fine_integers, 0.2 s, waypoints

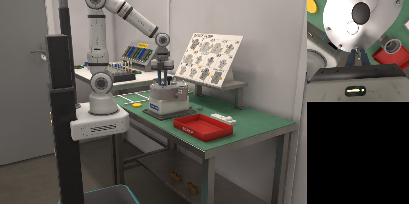R 353 -99 187, 0 0 -100, 78 -63 0, 17. Base. Camera -307 -1525 529, 38 89 -27, 92 -40 -2
35339,-9883,18719,-28334,-13538,62,1674,0,0,0

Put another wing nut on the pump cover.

35339,-9883,17919,-28335,-13535,61,976,22,1,1
